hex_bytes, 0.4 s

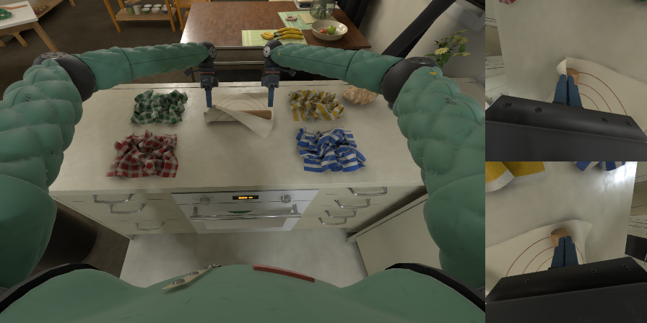R 127 594 728, 0 86 -52, 0 -52 -86, 1. L -152 596 727, 0 85 -52, 0 52 85, 2. Base. Head 0 55. Camera 1582, 0 82 57, 100 0 0

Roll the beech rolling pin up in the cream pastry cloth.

7F07A58327447FB800F348168658338B67F57FEF3A800800800800800
